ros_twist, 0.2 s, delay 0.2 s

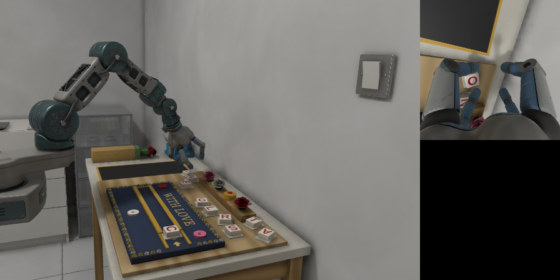R 715 273 78, 47 16 -86, 81 -48 35, 68, tips 0 -43 157, 43 0 157, 0 44 158, -44 0 157. Camera 271 -1071 484, 35 91 -22, 93 -36 3

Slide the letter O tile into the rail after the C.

twist: {linear: {x: 0.013, y: -0.045, z: -0.020}, angular: {x: -0.02, y: -0.01, z: -0.06}}
gripper: {position: 0.068}
thumb: {thumb_x: 0.000, thumb_y: 0.000, thumb_z: 0.000}
index: {index_x: 0.000, index_y: 0.000, index_z: 0.000}
middle: {middle_x: 0.000, middle_y: 0.000, middle_z: 0.000}
ring: {ring_x: 0.000, ring_y: 0.000, ring_z: 0.000}
